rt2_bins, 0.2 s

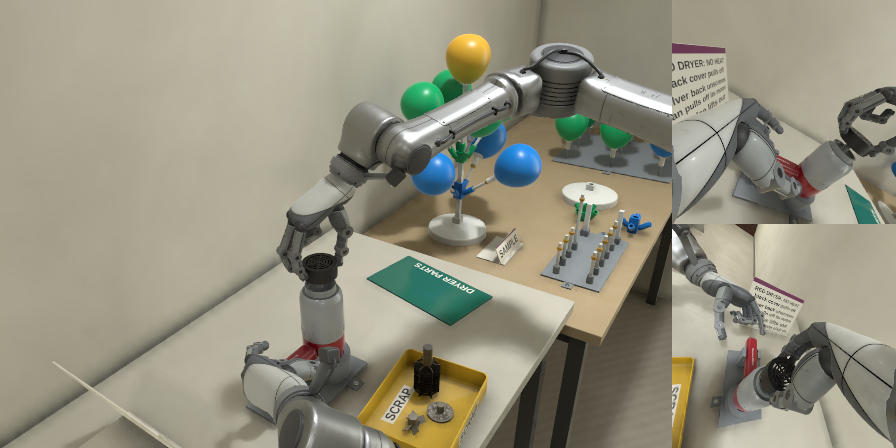R 688 60 226, 0 -1 -100, 50 86 -1, 49, tips 13 18 134, 26 83 135, 7 84 135, -11 46 60. L 646 188 151, 32 -88 -34, -94 -34 0, 55, tips 11 -2 134, 16 -100 135, 6 -47 80, -11 -44 71. Base. Camera 157 702 735, 54 -70 -46, -80 -59 -4

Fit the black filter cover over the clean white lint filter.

0 128 128 124 128 128 128 170 128 128 128 128 128 128 128 128 128 128 128 128 128 128 128 128 128 128 119 128 128 128 128 128 128 128 128 128 128 128 128 128 128 128
